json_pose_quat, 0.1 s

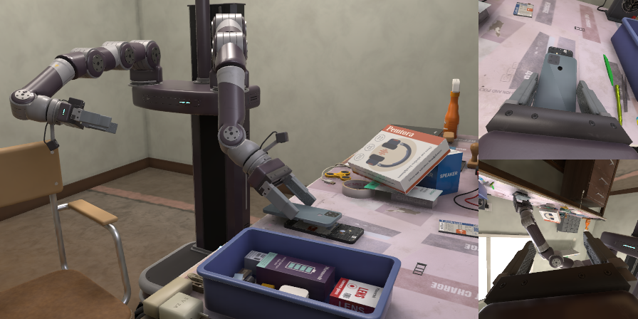R 512 101 180, -53 80 -26, -73 -59 -35, 94. L 467 640 44, 4 82 -57, 100 -3 2, 76. Camera 1339 1031 423, -81 -51 -28, -53 85 -1
{"right": {"position": [0.512, 0.101, 0.180], "rotation": [0.381, -0.756, 0.241, 0.475], "gripper": 0.094}, "left": {"position": [0.467, 0.640, 0.044], "rotation": [0.315, -0.634, -0.620, -0.338], "gripper": 0.076}}

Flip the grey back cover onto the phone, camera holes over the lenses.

{"right": {"position": [0.512, 0.102, 0.180]}, "left": {"position": [0.465, 0.667, 0.042], "rotation": [0.304, -0.622, -0.628, -0.355], "gripper": 0.072}}
